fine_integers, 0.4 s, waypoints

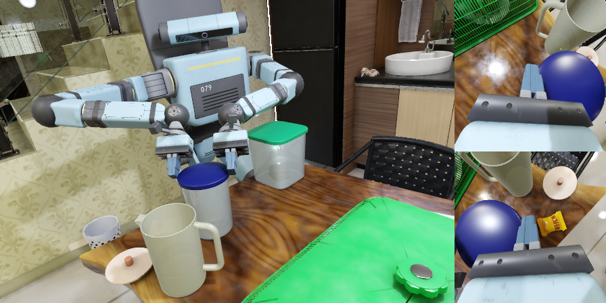R 560 -453 192, 50 -46 -73, -67 -74 0, 0. L 667 -329 194, 61 -51 -61, -65 -76 -1, 0. Camera 1262 -700 539, -79 48 -39, 57 81 -13
56027,-45260,19200,25188,-9685,9902,0,66718,-32949,19382,24148,-9035,12019,0

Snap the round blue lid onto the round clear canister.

56466,-44904,18156,25370,-9694,9852,17,66162,-33755,18275,24065,-9155,11735,33
